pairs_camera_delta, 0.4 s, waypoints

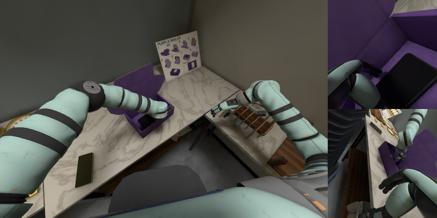R 289 33 567, -2 59 80, -100 -8 4, 44, tips 13 11 105, 18 68 105, 4 68 105. L -82 41 702, -2 58 81, 68 60 -42, 81, tips 13 11 103, 18 -90 104, 3 -90 105. Base. Head -9 49. Camera 615, 1 -59 -80

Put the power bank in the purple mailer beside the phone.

R: grip=+1 thumb thumb_x=+0 thumb_y=+0 thumb_z=+0 index index_x=+0 index_y=+0 index_z=+0 middle middle_x=+0 middle_y=+0 middle_z=+0 | L: position x=+5 y=-43 z=-65 rotation rx=-0.1 ry=+0.0 rz=+0.0 thumb thumb_x=+0 thumb_y=+0 thumb_z=+0 index index_x=+0 index_y=+0 index_z=+0 middle middle_x=+0 middle_y=+0 middle_z=+0 | base forward=+0 left=+0 turn_left=+0.0
